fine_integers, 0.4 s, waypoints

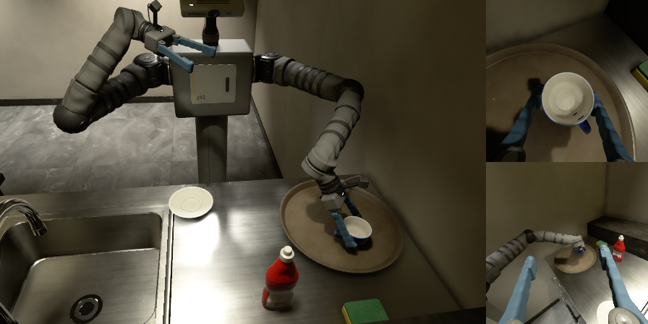R 350 -58 458, 52 82 -25, 84 -54 -1, 124. L 708 368 45, 42 47 -78, 75 -67 0, 89. Camera 1244 -113 772, -77 17 -61, 18 98 5
34961,-5822,45791,-18439,-10038,-14229,12400,70842,36799,4484,-24901,-11170,-8818,8907

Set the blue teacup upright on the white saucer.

34963,-5825,45787,-18442,-10034,-14229,12400,70494,35978,6986,-24908,-11182,-8824,7225
